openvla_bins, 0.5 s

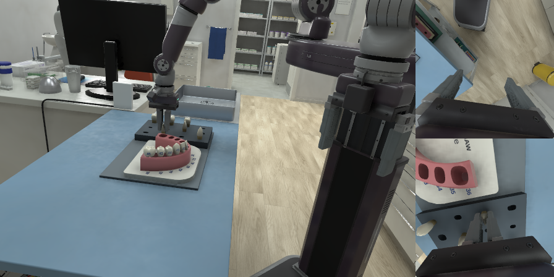R -158 -42 1047, -7 92 39, -99 -12 10, 15. L 240 24 479, -8 92 39, 56 36 -75, 94. Base. Camera 439, 8 -92 -39

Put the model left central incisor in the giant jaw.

132 103 115 128 126 127 0 128 128 128 128 128 128 255 128 128 128
